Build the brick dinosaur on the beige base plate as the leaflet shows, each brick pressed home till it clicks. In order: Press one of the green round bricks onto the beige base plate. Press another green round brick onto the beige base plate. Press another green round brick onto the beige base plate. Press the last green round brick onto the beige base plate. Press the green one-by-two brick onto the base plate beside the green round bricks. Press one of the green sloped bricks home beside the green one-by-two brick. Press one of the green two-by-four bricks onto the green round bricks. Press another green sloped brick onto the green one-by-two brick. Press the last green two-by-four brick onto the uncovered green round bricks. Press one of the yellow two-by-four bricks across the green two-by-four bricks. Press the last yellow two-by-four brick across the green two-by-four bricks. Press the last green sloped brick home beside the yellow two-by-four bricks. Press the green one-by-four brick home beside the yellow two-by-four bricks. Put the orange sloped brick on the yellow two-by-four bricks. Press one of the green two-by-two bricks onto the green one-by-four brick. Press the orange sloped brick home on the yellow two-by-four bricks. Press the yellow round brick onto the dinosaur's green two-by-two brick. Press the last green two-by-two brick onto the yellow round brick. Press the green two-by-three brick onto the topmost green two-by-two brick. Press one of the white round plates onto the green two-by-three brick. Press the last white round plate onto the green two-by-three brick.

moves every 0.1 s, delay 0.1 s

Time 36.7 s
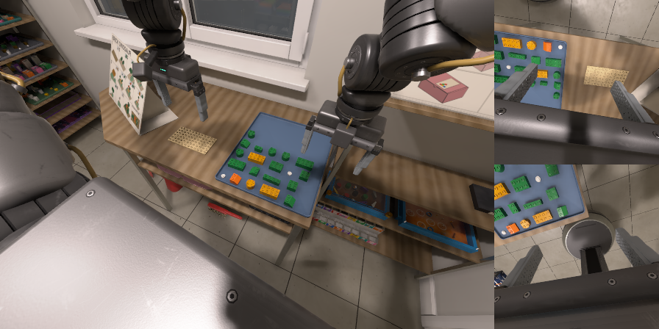C552 R543589324500600500586500449110e566484271 L457580357500600500414500551110e401493333

hold
R505499499500501501500
R513497497501503502500
R524494493501506504500
R535492489501509505500
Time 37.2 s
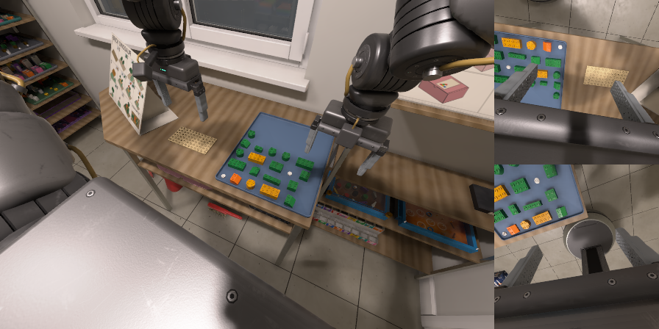C552 R546588323498600501585502447110e569484270 L457580357500600500414500551110e401493333

R543493485501511506500e551498479
R546495481501512507500e561504475
R543497479501511508500e565510473
R538499478501511508500e560513472
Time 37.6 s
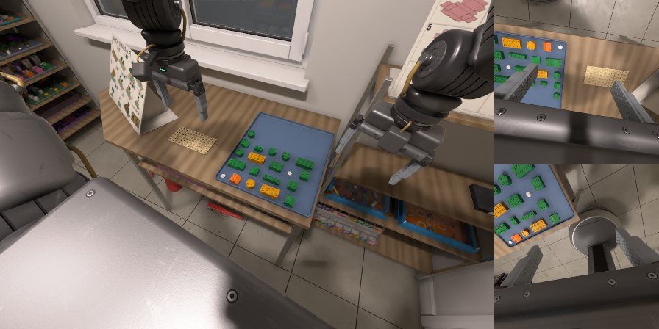C552 R562586317490599503576510435110e587483263 L457580357500600500414500551110e401493333

R531501480501509507500e551515474
R524502482500508505500e540514477
R518502485500506504500e529511482
R513501489500504503500e521509486
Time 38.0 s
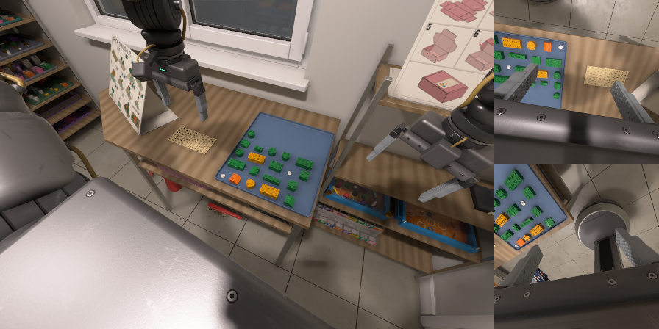C552 R574586310481598506566517427110e608488253 L457579357500600500414500551110e401493333

R508501493500502502500e514506491
hold
hold
hold
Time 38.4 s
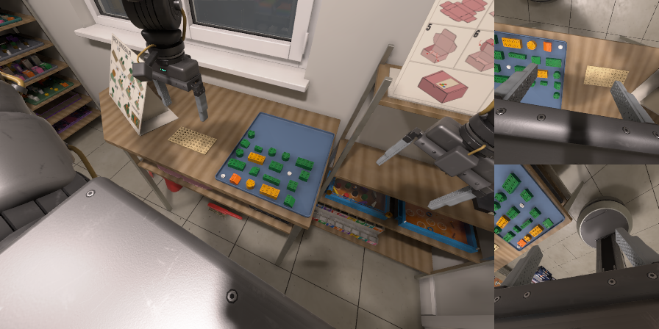C552 R577587307479598507564519425110e614491248 L457580357500600500414500551110e401493333

hold
hold
hold
L498499500
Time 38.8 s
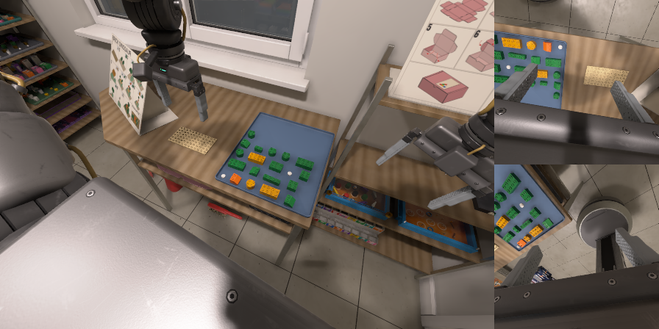C552 R577587307479598506564518425110e614491248 L457580357500600500414500551110e401493333

L495499502500499499500
L491499503501498498500
L487500505501498498500e486503492
L484500505501497498500e484502490
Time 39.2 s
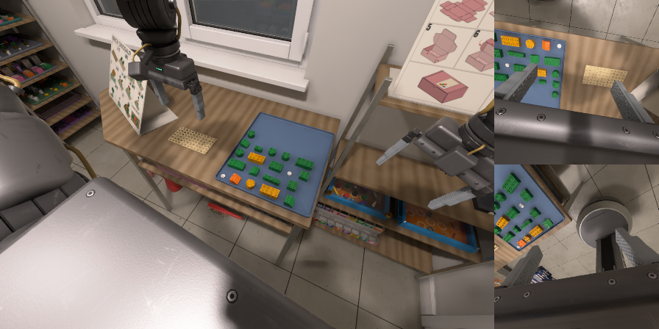C552 R577587307479598506564518425110e614491248 L454579358502600501413501549110e398494333

L481501506501497497500e480505489
L479502506501496496500e476509488
L476504506501496495500e473512486
L474506505501496495500e471514485
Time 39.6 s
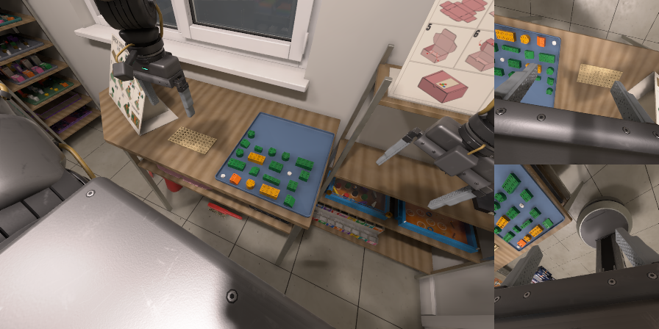C552 R577587307479598506564519425110e614491248 L447580360506600502411505545110e391496329

L473509504501496494500e470518485
L474512503500497493500e469522485
L476516502499498492500e469527486
L479519501499499492500e471531488
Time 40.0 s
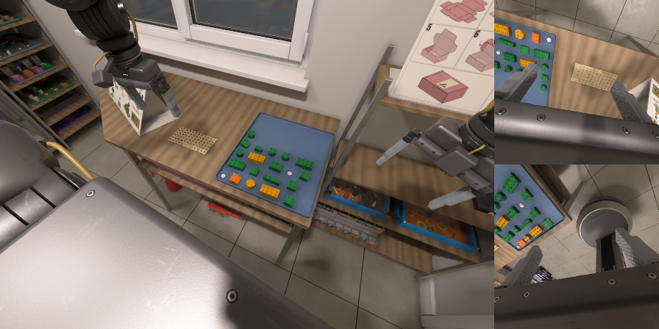C552 R577587307479598506564519425110e614491248 L437584362515599503410513541110e379503323

L483524499499499491500e473535489
L488527497499501491500
L495531496498503490500
L502534495498505490500
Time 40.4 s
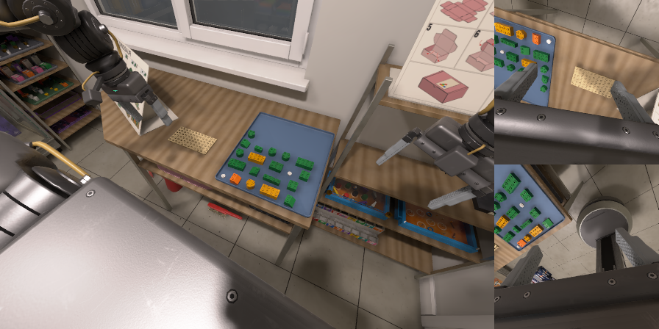C552 R577587307479598506564518425110e614491248 L431593361528596501412525541110e368517318

L510536494498506490500e488546503
L517536494498508490500e493550508
L525535493498511490500e499552514
L532535492499514490500e505548518
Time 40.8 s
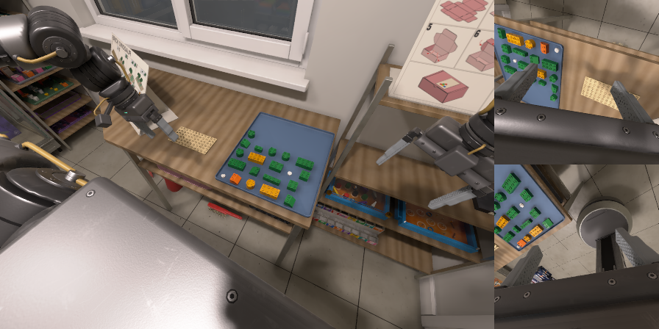C552 R577586307479598506564518425110e614491248 L435607359541591495421538548110e362535319

L537532491500516491500e512543522
Re501501500 L542530491501517492500e517539526
L545526491502519493500e522534528
L547522491503521495500e528527531
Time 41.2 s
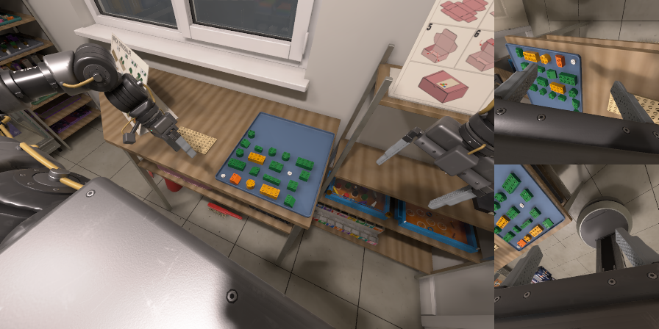C552 R577586307479598506564518425110e614491248 L450620356549586485439547563110e366553327

L545519490504522497500e533520534
L543515491505522498500e536511535
L540512492506523499500e537506532
L536509493508523500500e539499532
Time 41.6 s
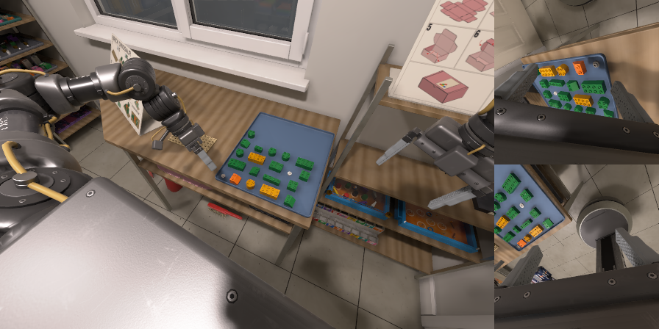C552 R577587307479598506564518425110e614491248 L467627352547585475462545581110e378561340

L531508495509523502500e540493530
L525506499510522503500e539484528
L520503502510521505500e540480526
L514501505511520506500e537475521
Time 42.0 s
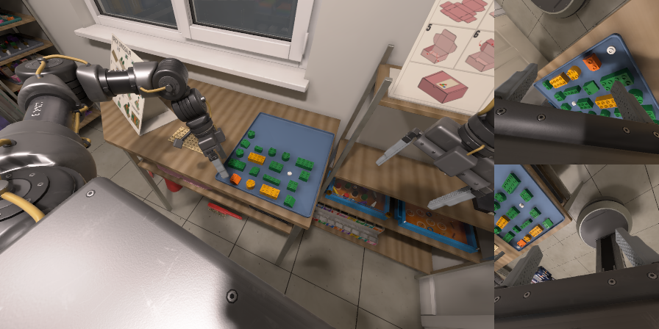C552 R577587307479598506564518425110e614491248 L479630351537589472489534594110e394559352

L510500507511519507500e536473519
R500500499 L505499511512518507500e532471514
L502497513511516507500e531471510
L499494515511515507500e528470507
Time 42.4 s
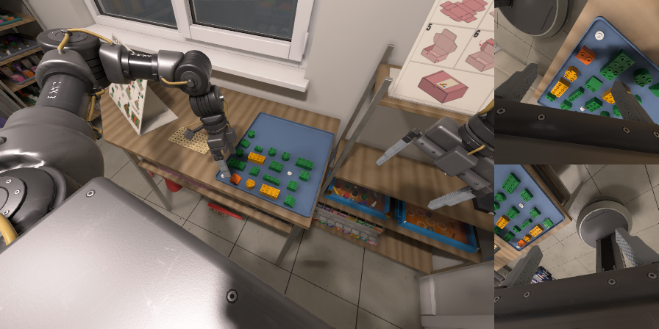C552 R577587307479598506564518425110e614491248 L482630354522595479511519598110e408549359

L497493516511513508500e526469505
L495492516510511507500e521473503
L494492516509509507500e519474501
L494492515508508506500e516477500
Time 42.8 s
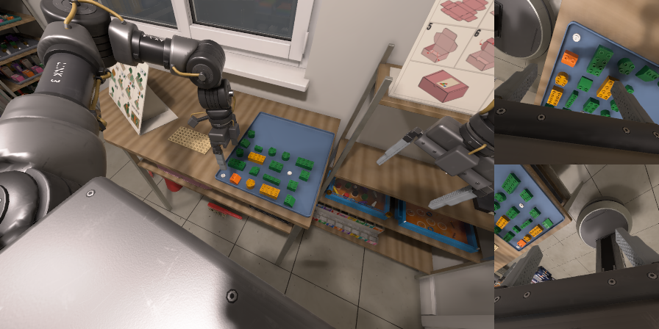C552 R577587307479598506564518425110e614491248 L481627361509599490527507596110e417538361

L494493514507507506500e514480499
L495492512505505505500e511484499
L496494509504504504500e508488499
L497496506503502502500e505492499
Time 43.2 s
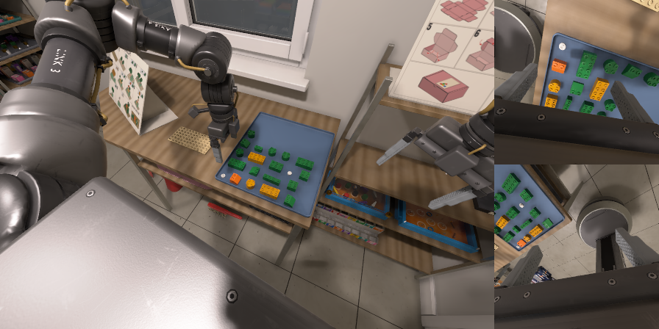C552 R577586307479598506564518425110e614491248 L479624366501600498535502594110e423529361

L498498503502501501500
hold
hold
hold
L504496505
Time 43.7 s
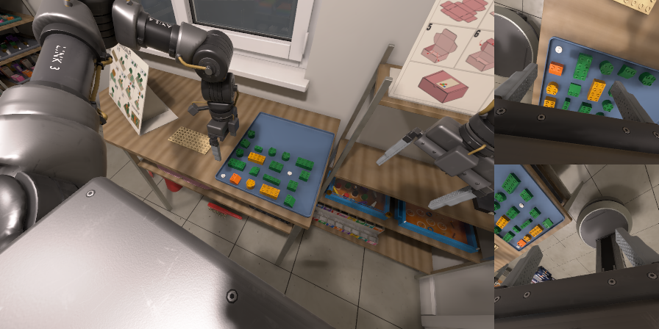C552 R577587307479598506564518425110e615491248 L478624367500600500536500593110e424527361

L508495512500500500460
L513500522500500500460
L517511528500500500460
L519523531500500500460
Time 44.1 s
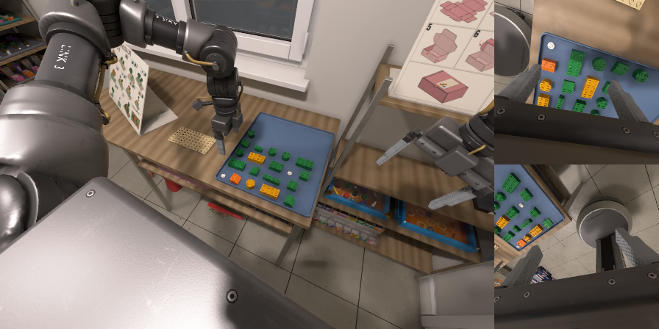C552 R577586307479598507564518425110e615491248 L482623373500600500536500593093e427527362

L517531529500500500460
L512535522500500500470
L508535514
L504531507
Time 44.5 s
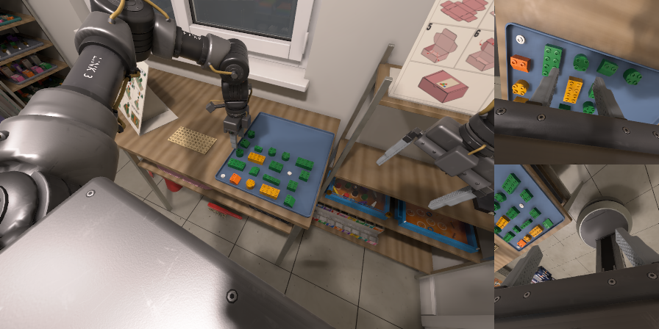C552 R577587307479598506564518425110e614491248 L488635383500600499536501593044e437535364

L502526503501500500500e504522503
L501520501
L500515500
hold
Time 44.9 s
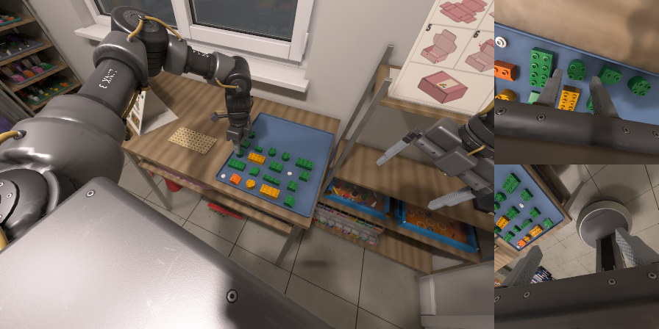C552 R577587307479598506564518425110e615491248 L489645384500600500536500593041e440544365

hold
hold
L500500500
hold
L500505500
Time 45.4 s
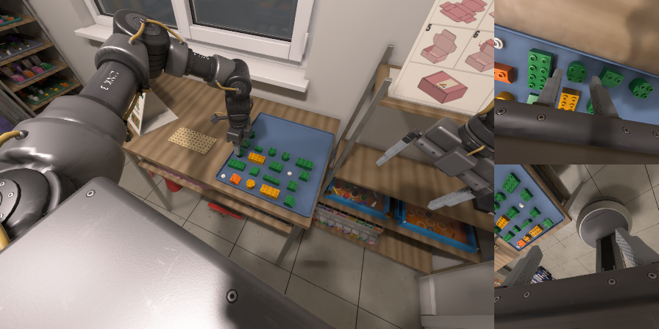C552 R577587307479598506564518425110e615491248 L489646384500600500536500593041e440545366

L500511499
L500515499
L500514500
L500511500
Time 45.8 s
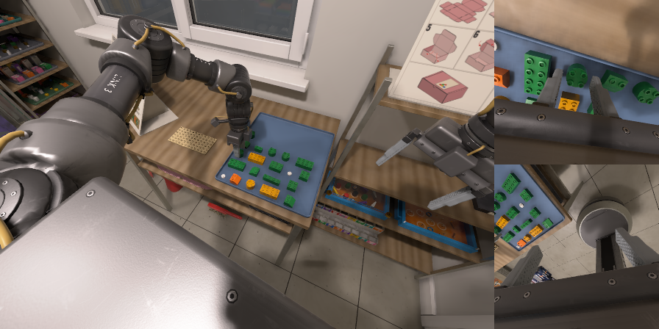C552 R577587307479598506564518425110e615491248 L489651384500600500536500593041e441547366

L500506500
hold
L500500500
L500500500500500500460
hold
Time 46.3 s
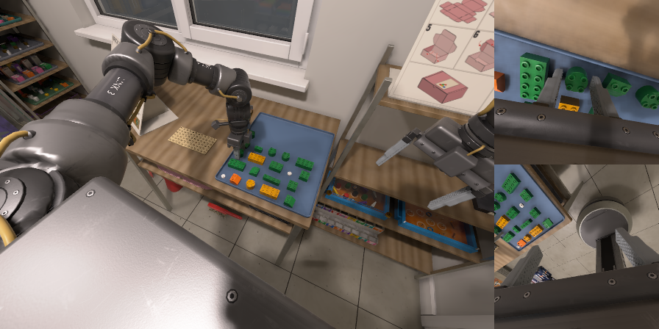C552 R577587307479598506564518425110e615491248 L489653384500600500536500593041e441549366

hold
hold
L500498500
L500490500
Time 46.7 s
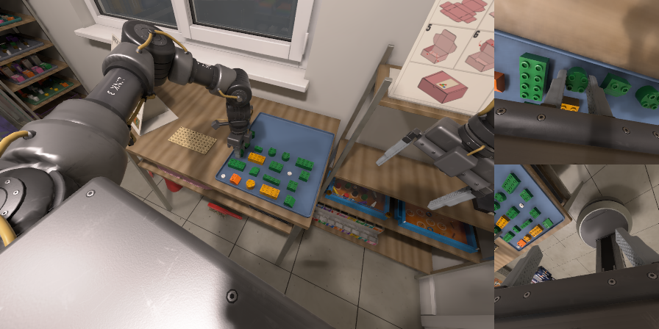C552 R577587307479598506564518425110e615491248 L489653384500600500536500593030e441549366

L498481500
L488474504
L475472508
L461477514
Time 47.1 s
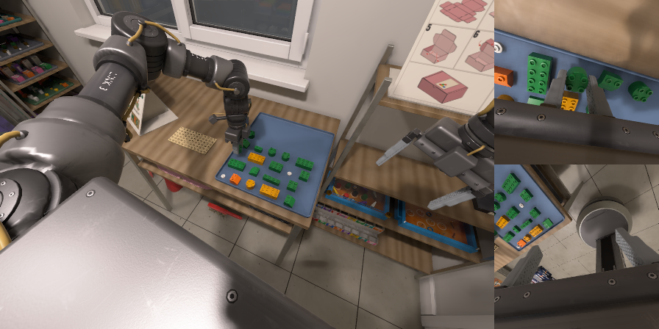C552 R577587307479598506564519425110e614491248 L486646385500600500536500593030e438546366

L450485517500501500500
L445492519
L443494520500502500500
L443497519
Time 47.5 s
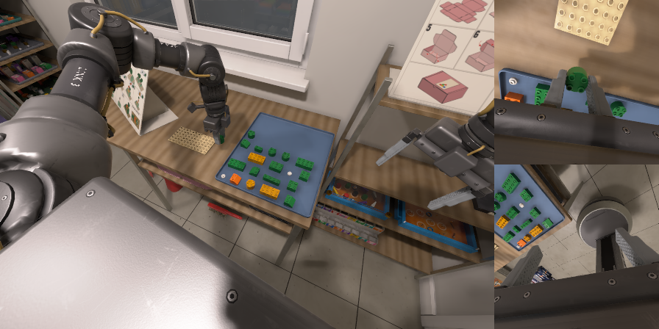C552 R577587307479598506564518425110e615491248 L467640392500600500537500593030e423541363

L443498519501502500500
L444501519e467508489
L446503519500502500500e472510490
L451505517500502501500e479509492
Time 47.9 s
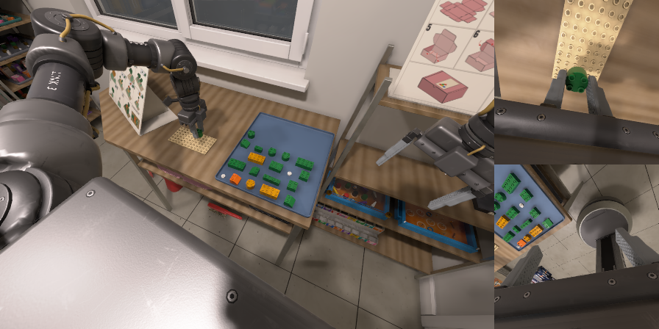C552 R577587307479598506564519425110e615491248 L445639399501600500539499592030e409542359

L458506515500502501500
L469511511
L478516507500502500500
L489517503e497514500
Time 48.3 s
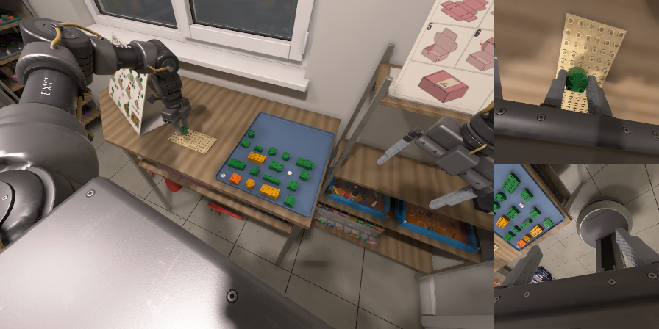C552 R577586307479598506564518425110e614491248 L430642405500600500542500591030e403545357

L496515501e499513500
L500509500e501508500
hold
L501499500
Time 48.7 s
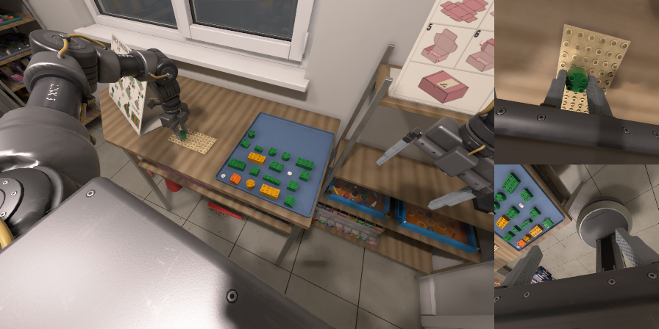C552 R577587307479598506564518425110e615491248 L428648405500600500543500590030e403550357

hold
hold
L500504500
L500507500
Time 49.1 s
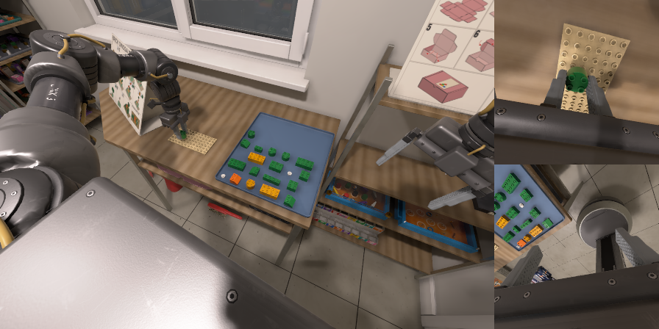C552 R577587307479598506564518425110e615491248 L428648405500600500543500590030e402550357

L500508499501501501500
L500506500
L500505500500500500500
L500505500
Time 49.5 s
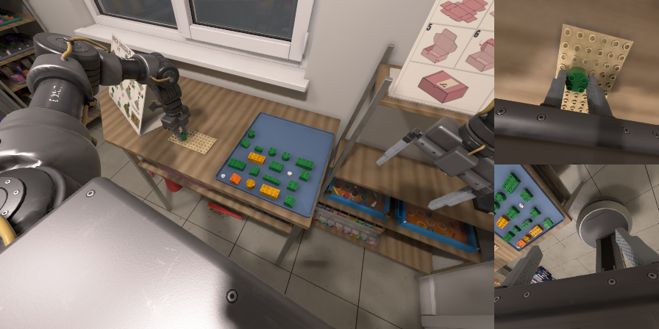C552 R577587307479598506564518425110e615491248 L428651405500600501544500590030e403551357

L500505500
L500506500
L500508500
L499510500
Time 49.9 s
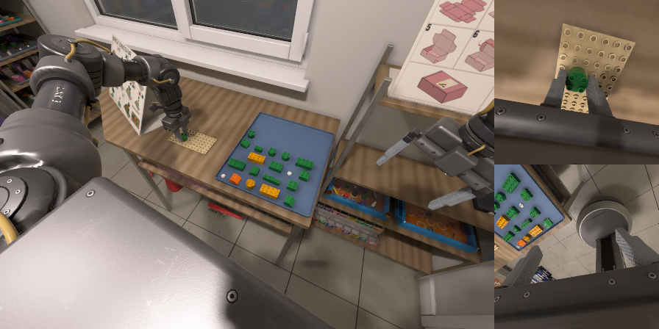C552 R577587307479598507564519425110e614491249 L428652406500600500543500590030e403552358

hold
hold
hold
L499504500
L499501500500500500510
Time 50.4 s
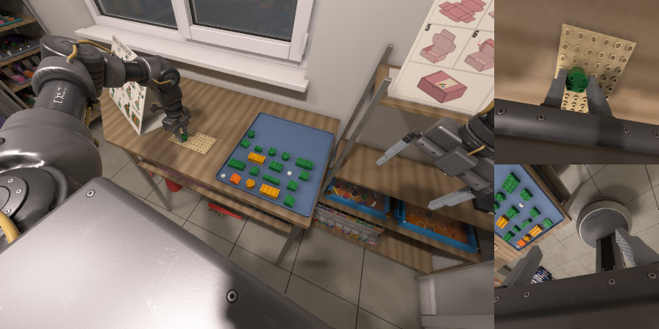C552 R577587307479598507564519425110e614491249 L428652406500600500543500590030e404553358

L499500500
hold
hold
L501498499
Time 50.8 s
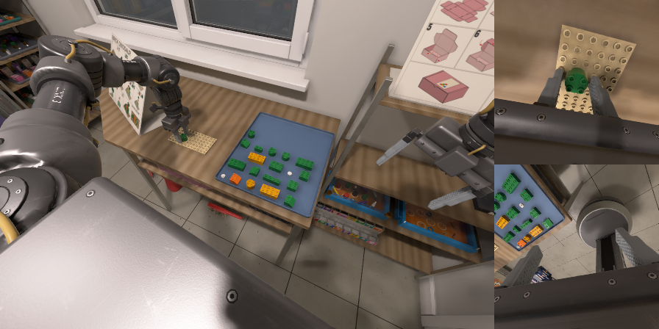C552 R577587307479598506564518425110e615491248 L428652405500600500543500590040e404553357

L501491499
L502482500
L512475501
L526475502500502500500
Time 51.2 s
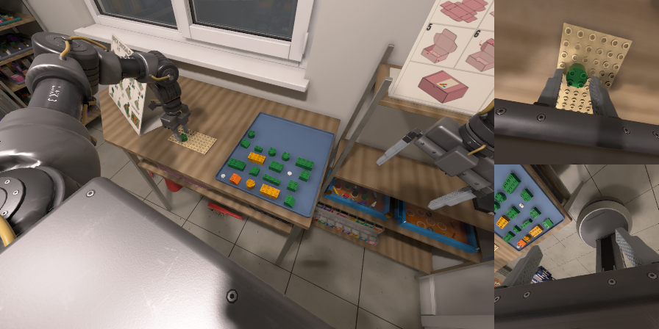C552 R577587307479598506564518425110e615491248 L428648405500600500543500590040e403551357

L542479503500509500500
L551485504500517500500
L556491504500525500500
L557494505500529500500
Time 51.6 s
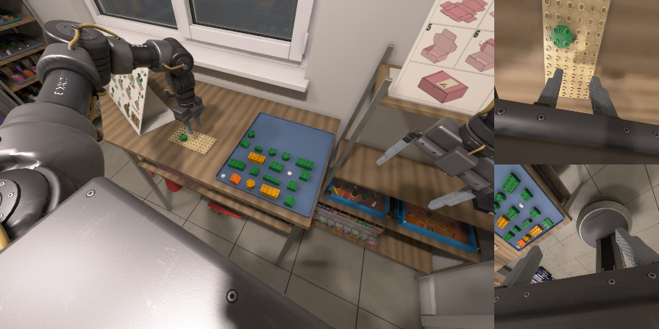C552 R577587307479598506564518425110e614491248 L444640407500600501556500583040e410547360

L557496505500532500500e549492512
L557497504500532500500
L557498504500533500500
L557501504500532500500
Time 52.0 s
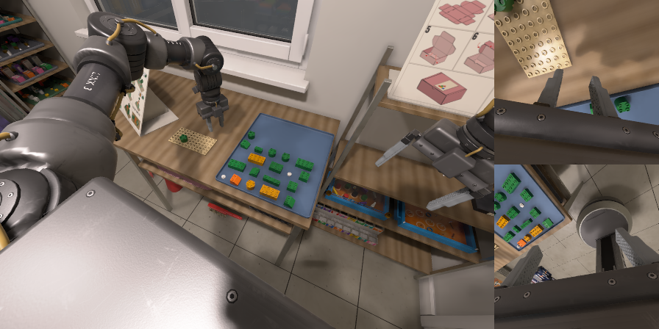C552 R577588307479598506564518425110e615492249 L467640408500600500586500552040e428545365

L555501505500532500500
L553503504500532500500e556508497
L548504504500532500500e551510497
L542506503500532500500e547514495
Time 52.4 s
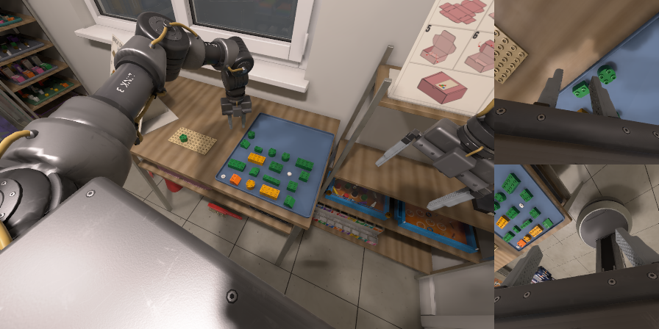C552 R577587307479598506564518425110e615491249 L488640410500600500599500510040e450545365

L533508503501532500500e538513494
L523513502501531500500e528517493
L512514501500525500500
L504514500500518500500
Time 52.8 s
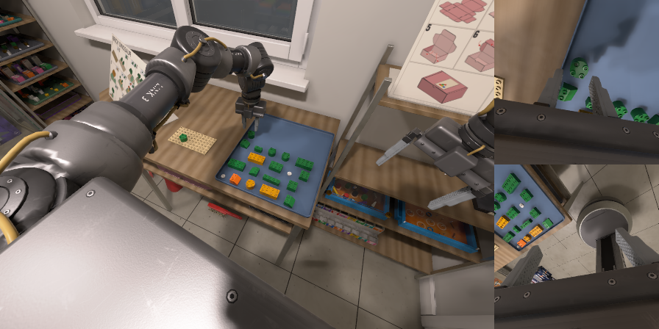C552 R577587307479598506564518425110e614491248 L500644411500600500595500468040e466551363

L500508500500510500500
hold
hold
hold
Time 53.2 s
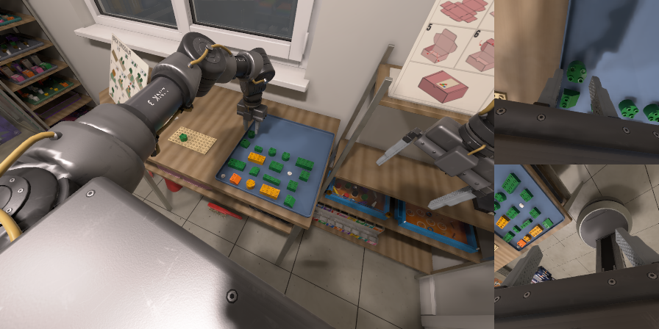C552 R577587307479598506564518425110e615491248 L501646411500600500590500457040e469554362

hold
L500504500
L500508501500499500500
L500512500
L500511500
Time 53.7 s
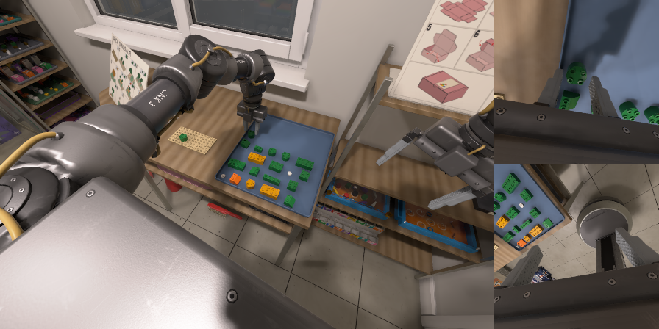C552 R577587307479598506564518425110e615491248 L501648411500600500590500457040e469555362

L500508500
L500503500e500507499
L500501500e499505499
Le499503499
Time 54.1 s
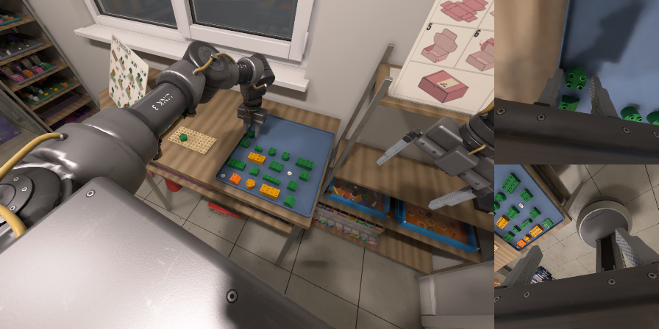C552 R577586307479598506564518425110e614491248 L501650411500600500591500457040e470557362

hold
L500500500500500500460
hold
hold
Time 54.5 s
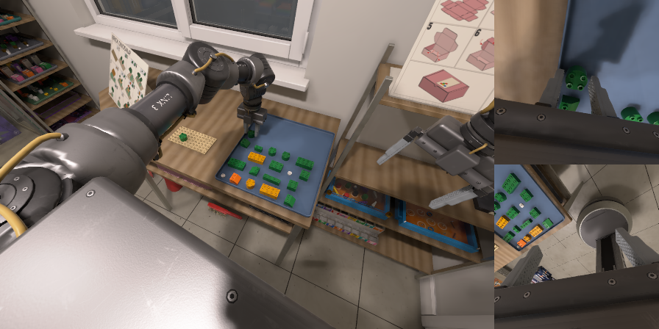C552 R577586307479598506564518425110e614491248 L501651411500600500591500458031e470558362

hold
L500498500
L500489500
L498479500
L486471500
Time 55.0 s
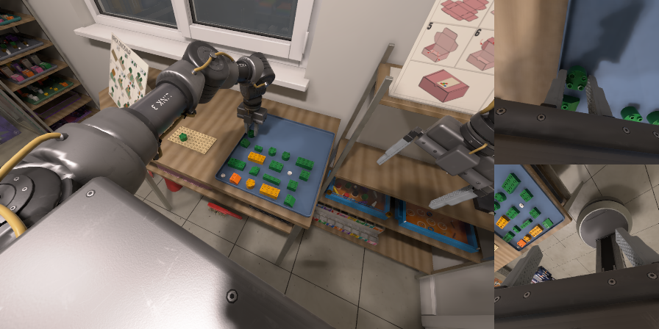C552 R577586307479598506564518425110e614491248 L501649411500600500591500458030e470557362

L471469500
L454474500
L444482500
L437489501
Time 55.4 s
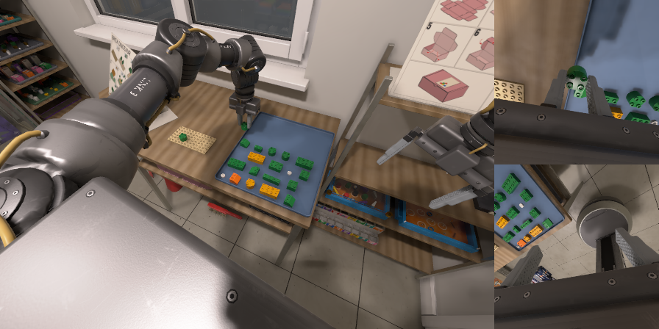C552 R577586307479598506564519425110e614491248 L491638412500600501591501457030e456547365

L437493501
L437495501
L437497501
L438499501
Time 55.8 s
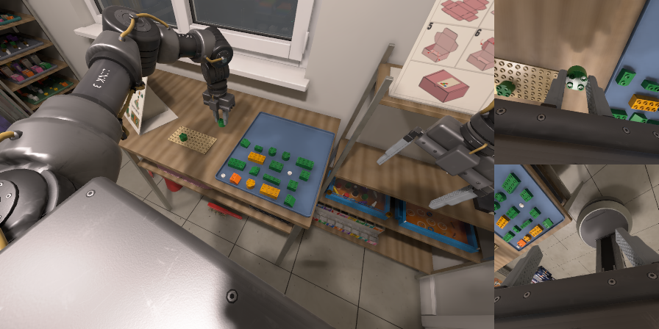C552 R577586307479598506564518425110e614491248 L467635412500600500591500458030e434543365

L439501501
L444503501
L451506501
L462511501
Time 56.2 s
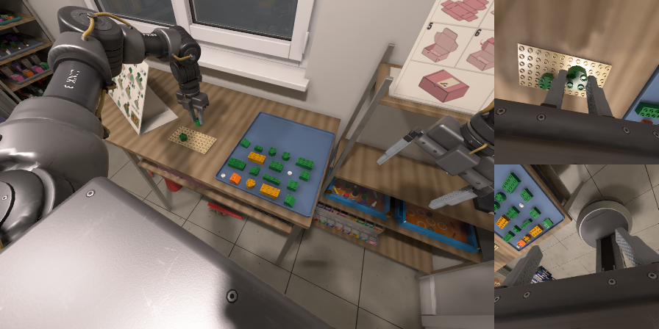C552 R577586307479598506564518425110e615491248 L443635412500600500591500457030e417543362

L473515500
L486517500500501500500
L495515500
L500509500
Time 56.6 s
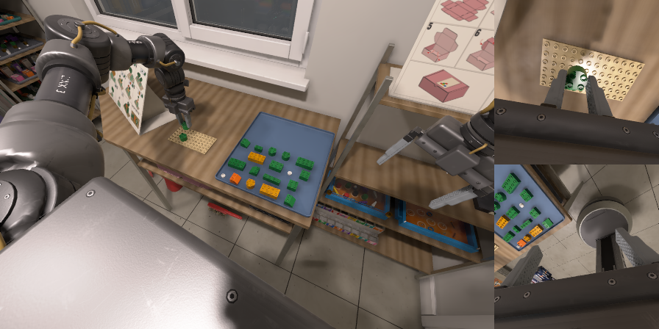C552 R577586307479598506564518425110e615491248 L431640412500600500590500457030e411546360

L501503500
hold
hold
L500504501
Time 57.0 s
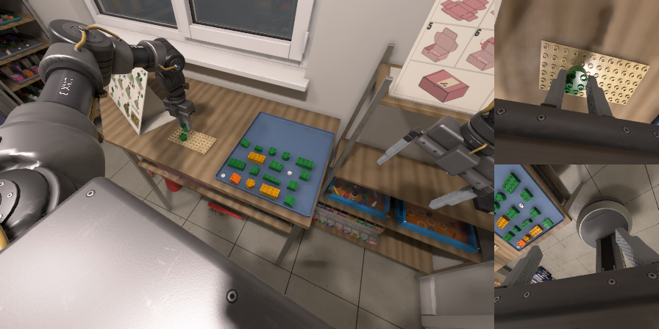C552 R577586307479598506564518425110e614491248 L431643412500600500590500457030e411547360

L500508502
L500511501
L500511500
L500510499
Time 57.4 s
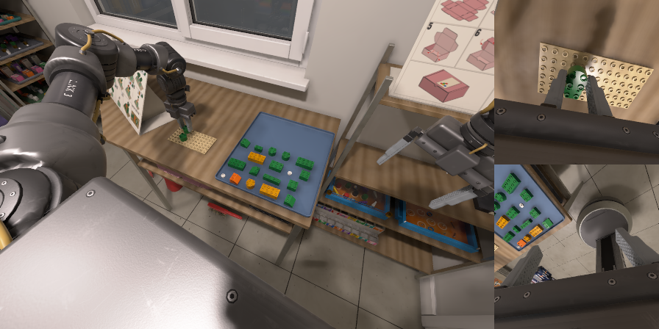C552 R577586307479598506564518425110e614491248 L431646413500600500590500457030e412549361

L500508499
L500505500
L500504500
L500505500
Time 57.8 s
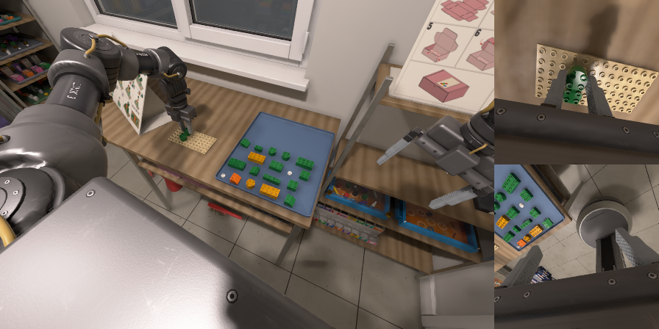C552 R577586307479598506564518425110e614491248 L431649413500600500590500457030e412551361

L500506499
L500508499
L500510499500500500500
hold
